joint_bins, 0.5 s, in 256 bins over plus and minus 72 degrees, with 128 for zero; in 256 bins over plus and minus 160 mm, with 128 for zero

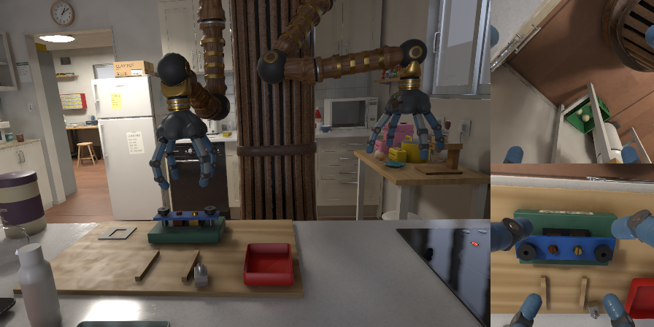R joints 16 -2 -9 113 2 -110 -51, 512 -281 1022, 2 4 -100, 71 70 4, 119, tips 0 -70 179, 69 0 179, 0 69 179, -69 0 179. L joints -64 47 130 132 -35 -96 9, 338 381 1044, 0 0 -100, 0 -100 0, 195, tips 0 110 179, 110 0 179, 0 -110 179, -110 0 179. Torso joints 664. Camera 1289 -91 1231, -97 -4 -22, -3 100 -5

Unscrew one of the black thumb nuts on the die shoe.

129 125 129 130 124 128 129 156 128 128 128 128 128 128 128 128 128 128 128 128 128 128 128 128 128 128 128 255 128 128 128 128 128 128 128 128 128 128 128 128 128
